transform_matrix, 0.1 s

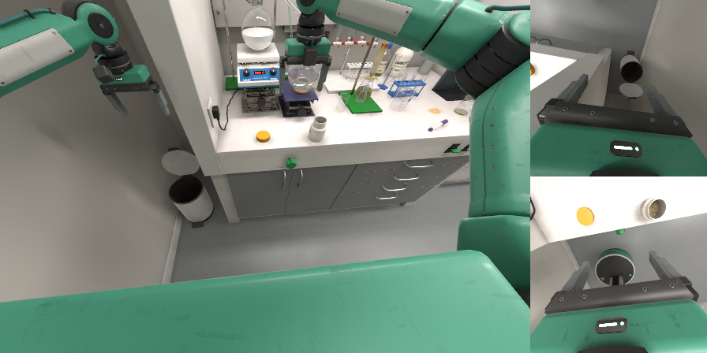R 671 -173 1161, 0 0 -100, 0 -100 0, 110. L 643 305 1123, 0 0 -100, 0 100 0, 110. Camera 131 -7 1430, 60 -6 -80, -10 -100 0
right matrix: 1.000 0.000 -0.001 0.671 0.000 -1.000 -0.001 -0.173 -0.001 0.001 -1.000 1.161; gripper: 0.110
left matrix: -1.000 -0.001 -0.001 0.643 -0.001 1.000 0.000 0.305 0.001 0.000 -1.000 1.123; gripper: 0.110

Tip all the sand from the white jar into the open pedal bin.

stay
